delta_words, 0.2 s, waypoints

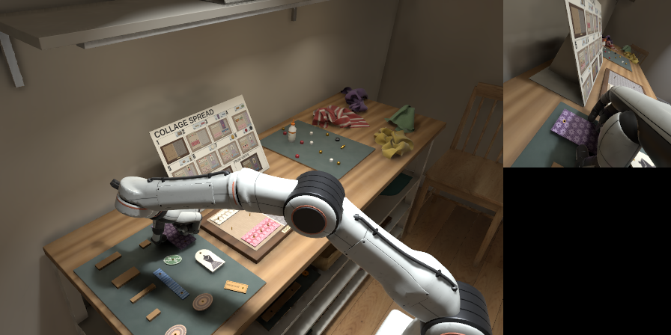R -212 772 821, -14 98 12, 66 0 75, 33, tips 22 29 161, 22 104 162, 9 62 105, -14 57 94, -30 55 84. Base. Camera 790, 1 54 84, 100 -3 0

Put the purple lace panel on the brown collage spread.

R right 0 ccw 1 close 7t501505494i501495494m500500500r500500500l500500500 B500501500
